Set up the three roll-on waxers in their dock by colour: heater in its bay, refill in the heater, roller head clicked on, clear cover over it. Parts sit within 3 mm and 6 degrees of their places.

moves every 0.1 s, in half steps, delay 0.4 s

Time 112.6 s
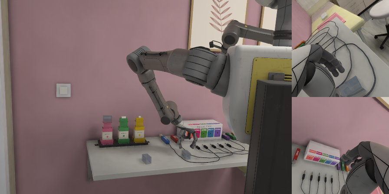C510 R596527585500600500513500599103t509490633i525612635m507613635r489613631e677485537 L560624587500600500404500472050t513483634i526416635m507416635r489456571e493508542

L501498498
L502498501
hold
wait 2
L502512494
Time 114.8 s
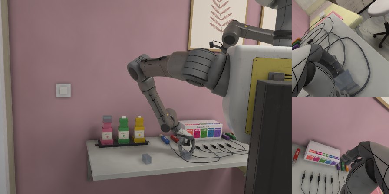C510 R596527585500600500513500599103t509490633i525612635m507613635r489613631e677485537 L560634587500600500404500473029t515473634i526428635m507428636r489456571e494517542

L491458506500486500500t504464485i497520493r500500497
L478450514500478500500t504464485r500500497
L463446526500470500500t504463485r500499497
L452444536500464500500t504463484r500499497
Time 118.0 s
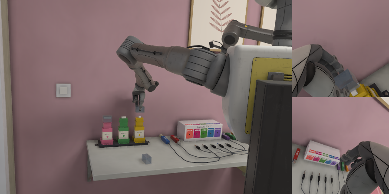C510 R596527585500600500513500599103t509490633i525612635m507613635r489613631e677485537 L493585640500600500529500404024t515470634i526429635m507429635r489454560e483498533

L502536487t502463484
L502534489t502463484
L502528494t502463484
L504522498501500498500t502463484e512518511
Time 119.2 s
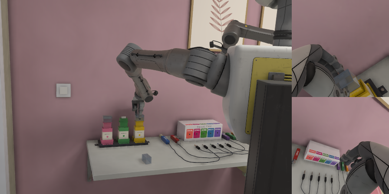C510 R596527584500600500513500599103t509490633i525612635m507613635r489613631e677485537 L493598639502600501528501404024t515470634i526429635m507429635r489454560e483506534

L501538496t504463485i498519494
L501532496t504463484m499518493
Lt504462484
Lt504462484
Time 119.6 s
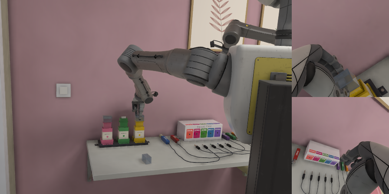C510 R597527583500600500513500599103t509490633i525612635m507613635r489613631e677485537 L493599639502600503528502404024t515470634i525429635m507429634r489454560e483509535

L502522494t504462484
L502512494t504462484
L501506496t502480494i499509497m499509497
L501502496t500501500i500501500m500501500
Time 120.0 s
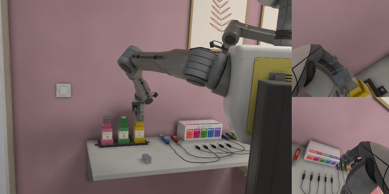C510 R596527584500600500513500599103t509490633i525612635m507613635r489613631e677485537 L493600639502600502529502404024t515470634i526430635m507430634r489454560e484509535

L502500494i500499500m500499500
hold
L502492494t500499500i500499500m500499500
L502478494t500500499i500499500
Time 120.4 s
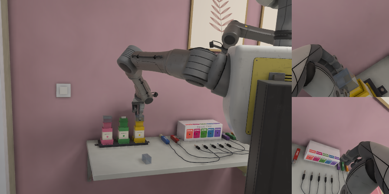C510 R596528585500600500513500599103t509490633i525612635m507613635r489613631e677485537 L493600639502600502529501404025t515471634i526430635m507430634r489454560e483509535

L503466495t499504500i500495500m500496500r500500501
L503456495500504500500t499508500i500491500m500490500r500502505e507472504
L504452491500510500500t499504500i500496500m500495500
L504448483499518502500t499503500i500495500m500495500r500502507
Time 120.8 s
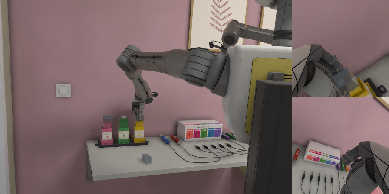C510 R596527585500600500513500599103t509490633i525612635m507613635r489613631e677485537 L493600639502600501528501404029t515473634i526428635m507428634r489454560e483508534

L507458464499526502500t499504500i500495500m500495500r500501506
L510474442500534500500m500496500
L512498424500536500500t500502500r500500502
L514518418500538500500r500500501
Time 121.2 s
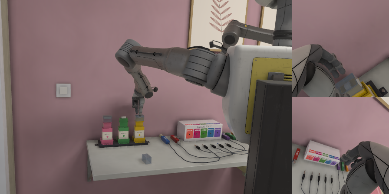C510 R596527585500600500513500599103t509490633i525612635m507613635r489613631e677485537 L493591638502600501524501403042t514479634i526421635m507420635r489456565e482502533

L515534419500540500500r500500501
L517540420500540500500
L516542422498540499500
L514544421498540499500
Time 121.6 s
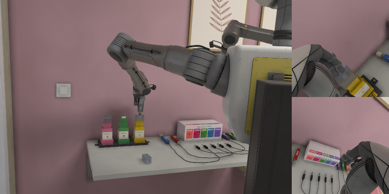C510 R596527584500600500513500599103t509490633i525612635m507613635r489613631e677485537 L495588626501600501500501400050t513483634i526416635m507416635r489456570e474496524

L514544421498540499500
L515544419497540501500
L516542422500540500500
L516542422500540500500
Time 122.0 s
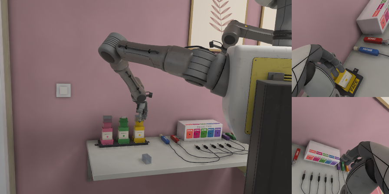C510 R596527585500600500513500599103t509490633i525612635m507613635r489613631e677485537 L498595611500600501472501404050t513483634i526416635m507416635r489456571e466497515

L515544419498540499500
L516544422497540501500
L516546422497540501500e509508516
L516546425498538499500e507514514
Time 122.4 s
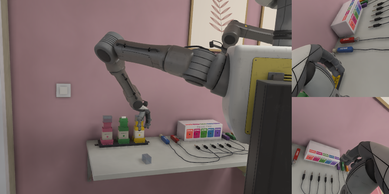C510 R596527585500600500513500599103t509490633i525612635m507613635r489613631e677485537 L500604595500600501446501416050t513482634i526416635m507416635r489456571e463497511

L515546426498538499500e506518513
L514544435498536499500e504526512
L509540451497528501500e504530512
L505532467497520501500e506528513
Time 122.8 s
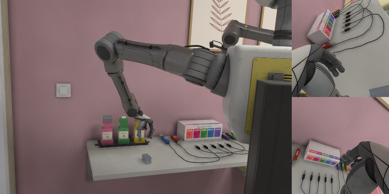C510 R596528585500600500513500599103t509490633i525612635m507613635r489613631e677485537 L503614580500600500424500435050t513482634i526416635m507416635r489456571e464496511

L504518483500512500500e505518511
hold
L502500497
hold
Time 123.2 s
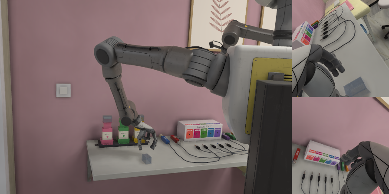C510 R596527584500600500513500599103t509490633i525612635m507613635r489613631e677485537 L505623568500600500411500454050t513482634i526416635m507416635r489456571e463501511

hold
L502514497
L502528497t500499500i500501500m500501500
L502536497t501496500i500505500m500504500
L502536497
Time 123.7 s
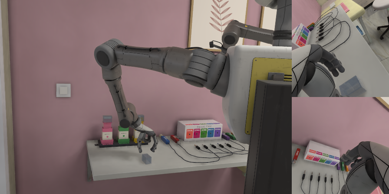C510 R596527585500600500513500599103t509490633i525612635m507613635r489613631e677485537 L506624567500600500410500457050t513482634i526416635m507416635r489456571e463503512

L501530498t501496500i500505500m500504500
L502520497t500497500i500504500m500504500
Lt500497501i500504501m500504501
Lt500497500i500504500m500504500
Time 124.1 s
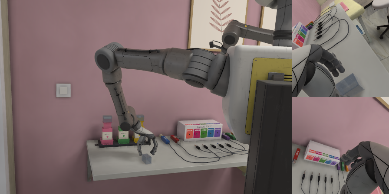C510 R596527585500600500513500599103t509490633i525612635m507613635r489613631e677485537 L506629567500600500410500457047t513481634i526417635m507417635r489456571e464507513

Lt501496500i500505500m500504500
L501498498t501495500i500506500m500505500
Li500505500
Lt500501500i500501500m500504500
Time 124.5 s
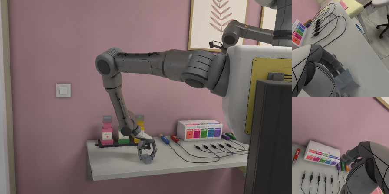C510 R596527585500600500513500599103t509490633i525612635m507613635r489613631e677485537 L506634567500600500410500457037t514477634i526423635m507423635r489456571e464511514

Lt501493499i499505499m500503499
Lt502477494i498511497m499509497r500500498
L502496497t504464487i497518494m499514494r500500497
L502486497t504461484i497520493m499517492r500500497
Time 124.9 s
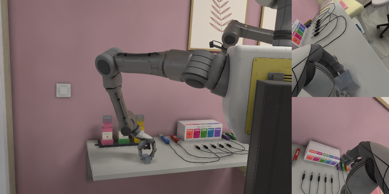C510 R596527585500600500513500599103t509490633i525612635m507613635r489613631e677485537 L506634567500600500410500457029t515473634i526429636m507428635r489456571e464511514

L500472500500496500500t504461484i497522492m499519492r500500497
L494458508500486500500t504462484r500500497
L490448519500478500500t504462484r500500497
L481442536500470500500t504462484r500499497
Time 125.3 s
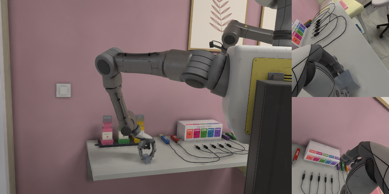C510 R596527585500600500513500599103t509490633i525612635m507613635r489613631e677485537 L506634567500600500410500457025t515471634i526430636m507429635r489456569e464511514

L474440550500464500500t504462484r500499497
L467442560500460500500t504462484r500499497
L468444563500460500500t504462484
L467446564502460501500t504462484r500499498
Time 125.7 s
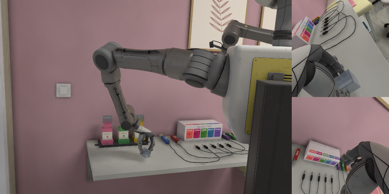C510 R596527585500600500513500599103t509490633i525612635m507613635r489613631e677485537 L504625570500600500415500447024t515471634i526430636m507430635r489456565e462506511

L467446564502460501500t504462484
L465448563502460501500t504462484r500498499
L464448565499462502500t504462484
L467448564499462502500t504462484
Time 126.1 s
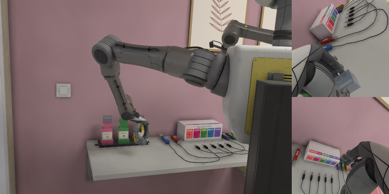C510 R596527585500600500513500599103t509490633i525612635m507613635r489613631e677485537 L497614583501600499433500425024t515471634i526430636m507430635r489455561e462500509

L467446567502460501500t504462484
L465448563502460501500t504462484
L464446565502460501500t504462484e523488527
L466446566501460503500t503462484e518500524
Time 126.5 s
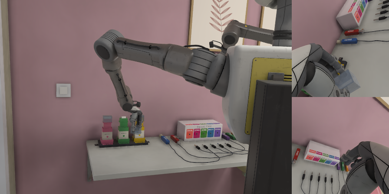C510 R596527584500600500513500599103t509490633i525612635m507613635r489613631e677485537 L488603597501600499457499410024t515471634i526430636m507430635r489453560e463495510

L465450563501460503500t503462484e515512524
L465452563501460503500t503462484e522510532
L466456566501462503500t503462484e534506542
L470466564501464503500t503462484
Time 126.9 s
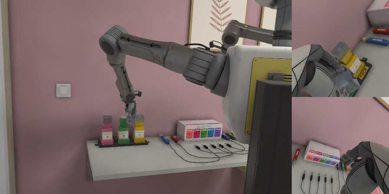C510 R596527585500600500513500599103t509490633i525612635m507613635r489613631e677485537 L481593611501600500485500401024t515471634i526430636m507430635r489453560e467490515

L472480556501470503500t503462484
L481500536501476503500t503462484
L491514518501484503500t503462484
Lt503462484
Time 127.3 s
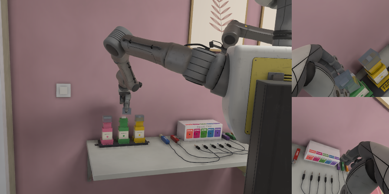C510 R596527585500600500513500599103t509490633i525612635m507613635r489613631e677485537 L473584625501600500513499401024t515471634i526430636m507430635r489453560e471490520

L499504497502498501500t503462484
Lt503462484
L503498495t503462484
Lt503462484
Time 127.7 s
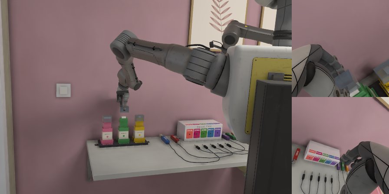C510 R596528585500600500513500599103t509490633i525612635m507613635r489613631e677485537 L469584633500600499528499404024t515471634i526430636m507430635r489453560e477493527

Lt503462484
Lt503462484
L504496493t503462484
Lt503462484
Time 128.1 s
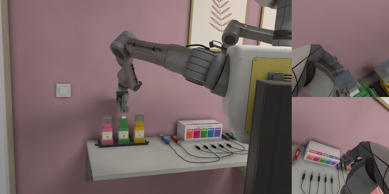C510 R596527584500600500513500599103t509490633i525612635m507613635r489613631e677485537 L469585633500600500529500404024t515471634i526430636m507430635r489453560e477494527

Lt503462484
Lt503462484
Lt503462484
L502508494500498500500t502462484
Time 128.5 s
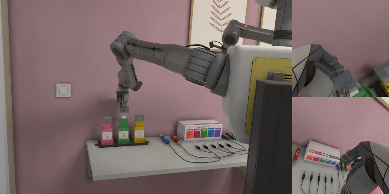C510 R596528585500600500513500599103t509490633i525612635m507613635r489613631e677485537 L469585633500600500529500404024t515471634i526430636m507430635r489453560e477494527

L500526493500492500500t502462484
L498536492500492500500t502462484
L502534494t502462484
L502528494t502462484
L503522495t502462484
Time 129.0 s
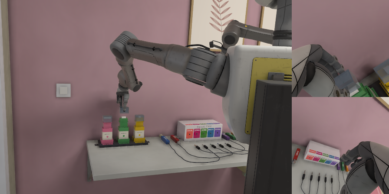C510 R596527585500600500513500599103t509490633i525612635m507613635r489613631e677485537 L469586632500600500530500405024t515471634i526430636m507430635r489453560e477494527

L503520495t502462484
L503524495t502462484
L503528495t502462484e513524513
L502530497t502462484e517524518
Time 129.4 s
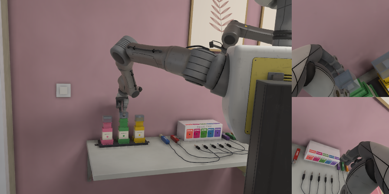C510 R596528585500600500513500599103t509490633i525612635m507613635r489613631e677485537 L468593632500600499533499405024t515471634i526430636m507430635r489453560e477499528

L502528497t502462484
L502536494t502462484i497521493m499518492
L502540494t505461484
Lt505461484
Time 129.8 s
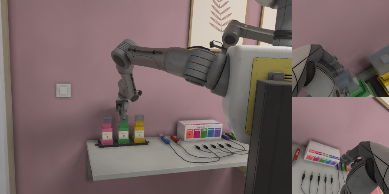C510 R596527584500600500513500599103t509490633i525612635m507613635r489613631e677485537 L469598632500600500532500405024t515471634i526430636m507430635r489453560e478502529

Lt504462484i496521492
Lt504462484
Lt505461484
Lt505461484
